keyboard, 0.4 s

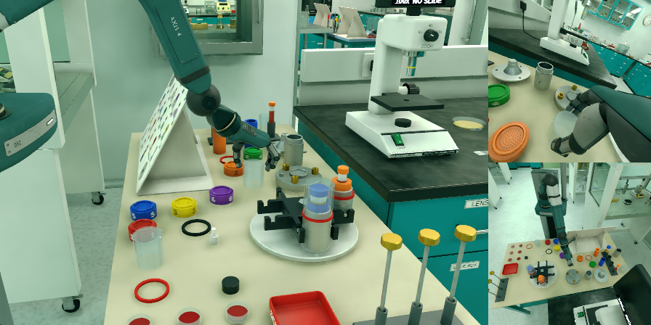R 26 426 1008, 0 94 34, 100 0 0, 57, tips 15 11 124, 21 83 126, 4 82 125. Base. Camera 485, 0 39 92, 100 0 0

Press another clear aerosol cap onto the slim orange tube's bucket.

> f2 x9 thumb 0 -1 0 index 0 -6 0 middle 0 -1 0
